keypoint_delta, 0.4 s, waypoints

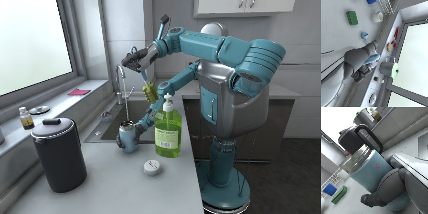R -146 411 577, 10 9 -99, -99 5 -10, 45, tips 15 12 124, 21 79 125, 4 64 125. L -144 55 551, -99 -12 1, 9 -77 63, 0, tips 65 -96 79, 23 -45 60, 5 -44 56. Base. Camera 695, -1 39 92, 100 1 0

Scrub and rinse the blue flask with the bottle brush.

R500500500456502495545497504t503537490i499476495m500489495 L500500500500500500500500500t499500500i500497495m501495496
